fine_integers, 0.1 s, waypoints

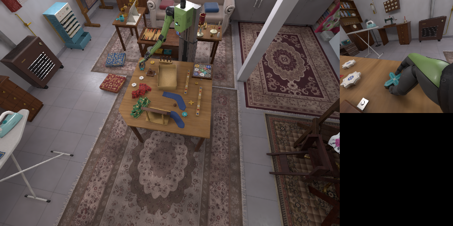R 634 -243 20, 55 44 -71, 62 -79 0, 23, tips 15 19 124, 16 71 125, 6 43 74, -10 40 66. Base. Camera 1507 1140 1482, -35 -35 -87, -67 74 -3
63402,-24278,2003,-25436,-8806,-10507,2345,1535,1895,12432,1562,7142,12522,586,4339,7389,-975,4001,6576,0,0,0

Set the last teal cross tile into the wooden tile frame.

63391,-24290,2021,-25473,-8784,-10514,1821,1485,2295,12432,1512,6743,12522,583,4345,7405,-978,4032,6514,4,0,-2
